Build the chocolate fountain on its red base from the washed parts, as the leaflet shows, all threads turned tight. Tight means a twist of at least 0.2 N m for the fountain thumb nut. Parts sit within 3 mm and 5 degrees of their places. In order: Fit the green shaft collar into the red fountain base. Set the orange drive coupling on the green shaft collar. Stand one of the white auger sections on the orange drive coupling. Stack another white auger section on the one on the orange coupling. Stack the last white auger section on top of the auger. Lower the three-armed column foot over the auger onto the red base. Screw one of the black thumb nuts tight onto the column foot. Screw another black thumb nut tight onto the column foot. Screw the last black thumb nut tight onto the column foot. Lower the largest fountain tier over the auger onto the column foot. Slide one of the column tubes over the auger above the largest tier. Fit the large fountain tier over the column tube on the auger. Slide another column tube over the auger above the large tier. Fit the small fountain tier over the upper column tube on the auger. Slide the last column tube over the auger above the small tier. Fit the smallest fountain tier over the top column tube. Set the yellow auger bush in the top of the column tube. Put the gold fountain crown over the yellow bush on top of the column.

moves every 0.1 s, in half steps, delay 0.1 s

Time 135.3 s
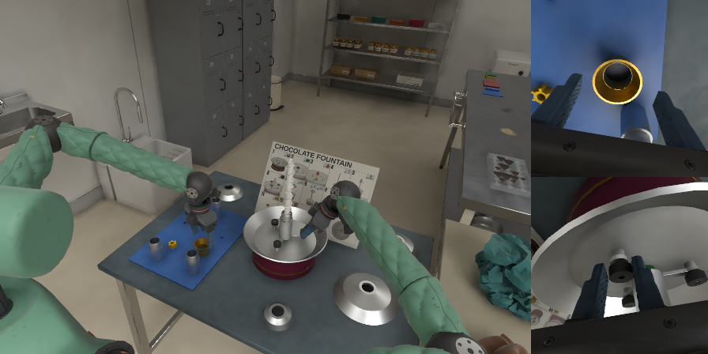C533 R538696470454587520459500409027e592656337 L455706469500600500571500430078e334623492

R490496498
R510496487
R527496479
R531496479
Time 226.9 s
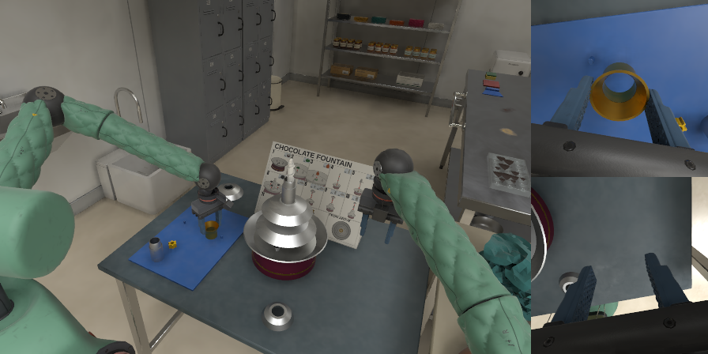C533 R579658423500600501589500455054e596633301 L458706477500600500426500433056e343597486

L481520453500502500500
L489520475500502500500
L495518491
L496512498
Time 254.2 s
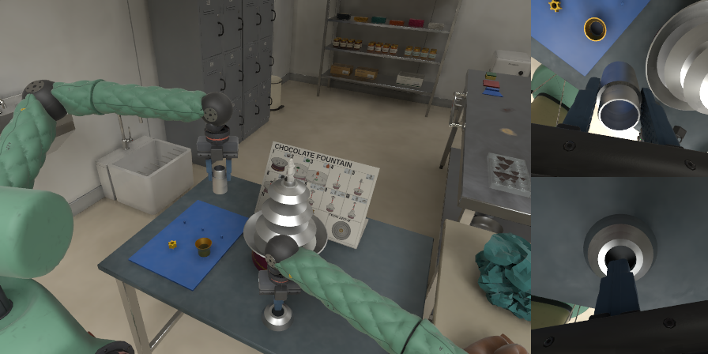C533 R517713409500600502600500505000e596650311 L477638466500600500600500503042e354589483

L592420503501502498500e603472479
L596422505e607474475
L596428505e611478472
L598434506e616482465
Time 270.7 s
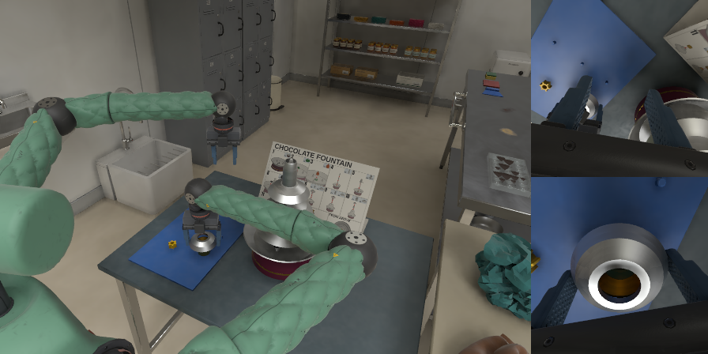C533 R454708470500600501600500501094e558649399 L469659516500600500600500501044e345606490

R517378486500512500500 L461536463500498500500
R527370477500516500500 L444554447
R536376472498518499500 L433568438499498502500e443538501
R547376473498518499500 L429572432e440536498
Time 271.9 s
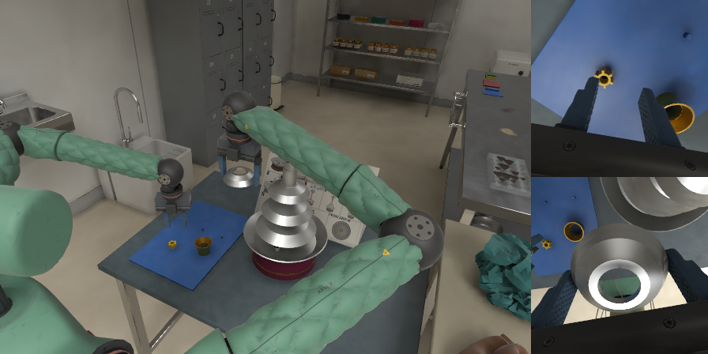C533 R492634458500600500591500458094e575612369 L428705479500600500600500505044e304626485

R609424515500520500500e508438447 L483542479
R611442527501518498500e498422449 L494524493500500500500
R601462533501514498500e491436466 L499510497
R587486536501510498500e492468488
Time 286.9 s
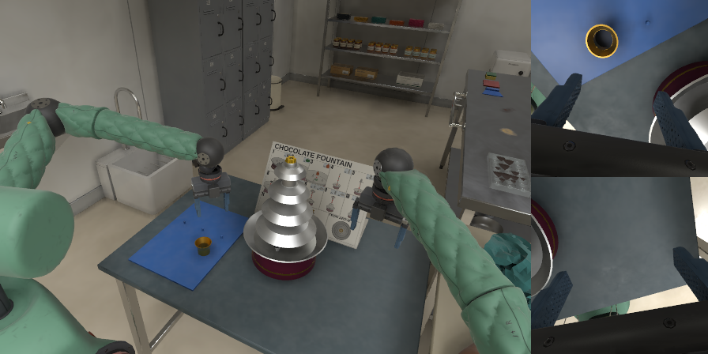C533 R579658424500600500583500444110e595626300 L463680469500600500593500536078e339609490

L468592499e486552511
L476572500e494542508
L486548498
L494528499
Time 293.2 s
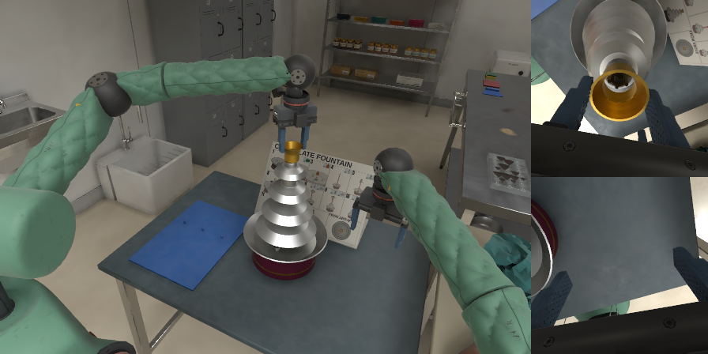C533 R579658424500600500583500444110e595626300 L524618469500600500593500536056e398581471

L496506498
L496506500
L496506498
L496508498
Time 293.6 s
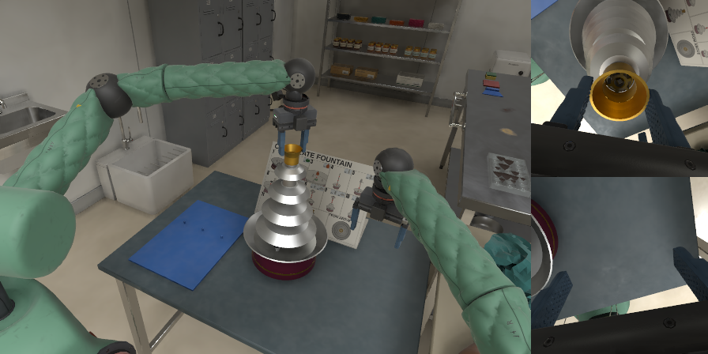C533 R579658424500600500583500444110e595626300 L524620469500600500593500536056e397582472

L496508498
L498506499
L498504499
L496504498
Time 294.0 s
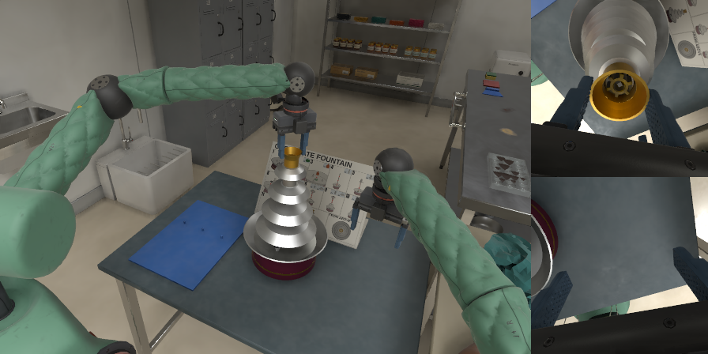C533 R579658424500600500583500444110e595626300 L524622469500600500593500536056e397583472

hold
hold
L498500499500500500517
hold
hold
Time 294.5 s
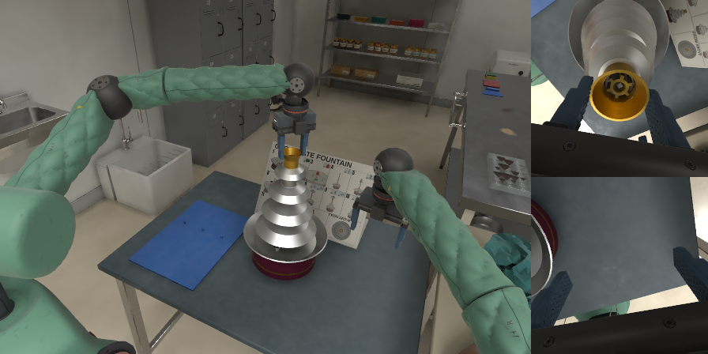C533 R579658424500600500583500444110e595626300 L524623469500600500593500536056e397584472

L496500498
hold
hold
hold
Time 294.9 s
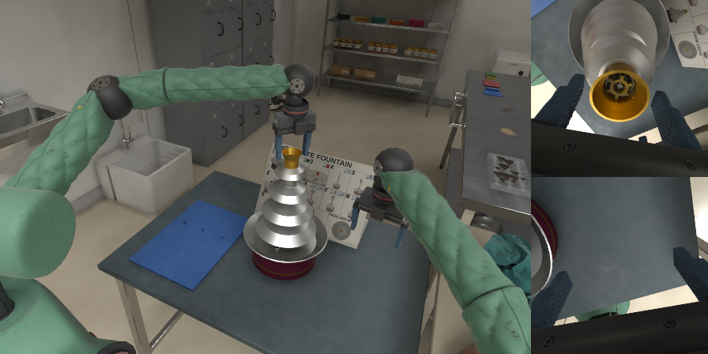C533 R579658424500600500583500444110e595626300 L524623469500600500593500536073e397584472

hold
hold
hold
L496496498
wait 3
L496484498e517498492
L495468498
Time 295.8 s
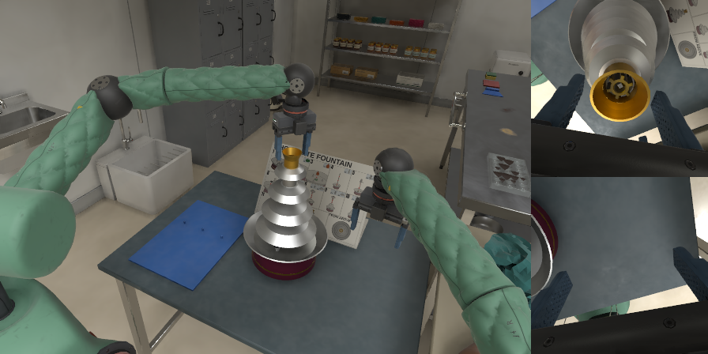C533 R579658424500600500583500444110e595626300 L524623469500600500593500536073e397583472

L480460496
L460460498
L426468498e451492513
L399478495e423492521
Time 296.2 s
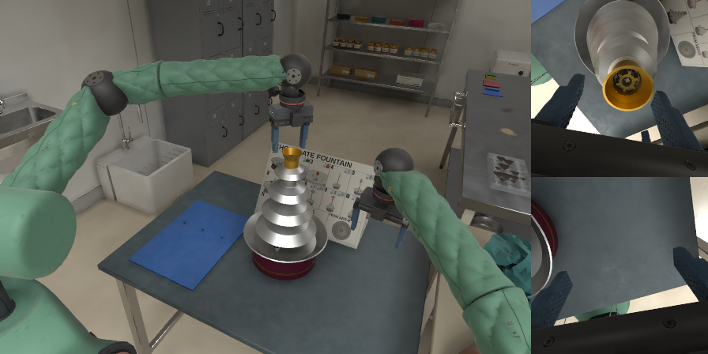C533 R579658424500600500583500444110e595626301 L518615468500600501593500536073e389579473

L381484494e406500525
L374488493e400506524
L381494494e403510521
L387494494e408510516
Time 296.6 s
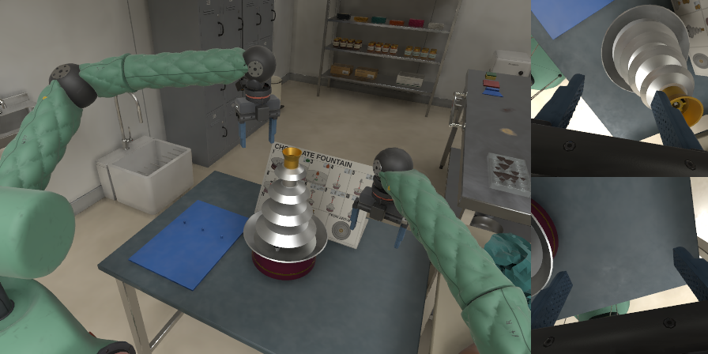C533 R579658424500600500583500444110e595626300 L493613467501600501593499535073e364578477

L405496493e425512511
L425496496e445512506
L449496497
L469496497
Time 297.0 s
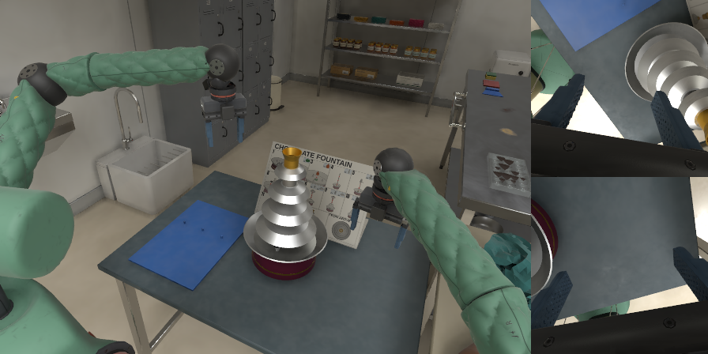C533 R579658424500600500583500444110e595626300 L474612466501600501593499536073e348579478

L486496498
L492498499
hold
hold
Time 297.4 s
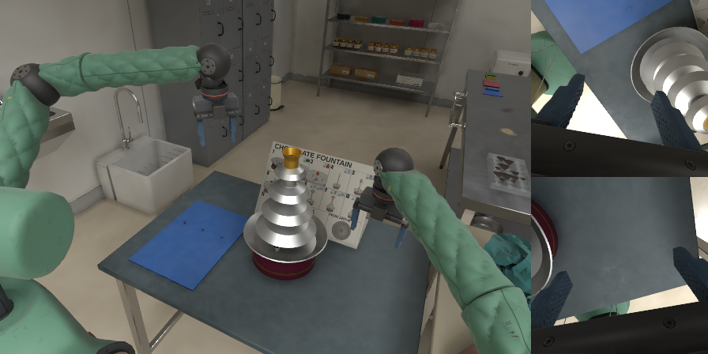C533 R579658424500600500583500444110e595626300 L471612466500600501593500536073e347579478

hold
hold
hold
hold
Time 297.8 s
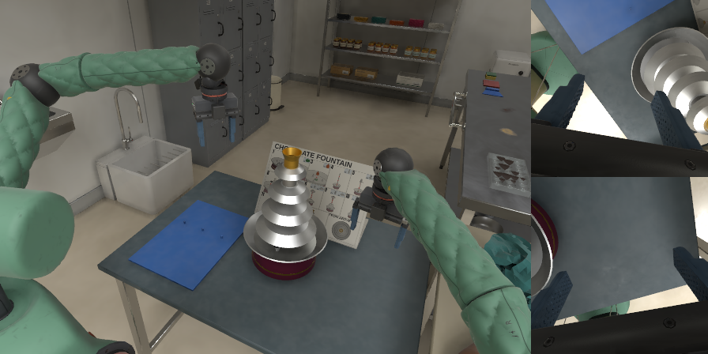C533 R579658424500600500583500444110e595626300 L471612466500600500593500536073e347579478

hold
hold
hold
hold
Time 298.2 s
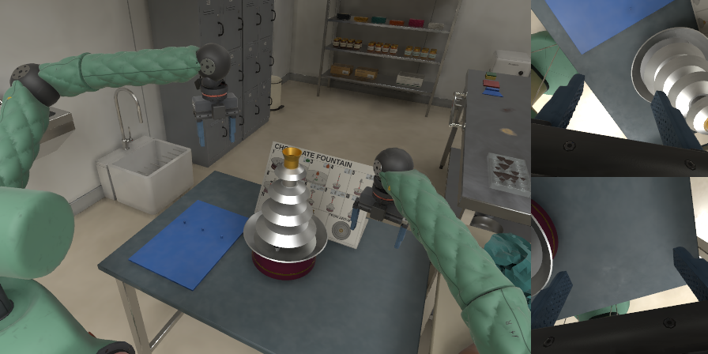C533 R579658424500600500583500444110e595626300 L471612466500600500593500536073e347579478

done
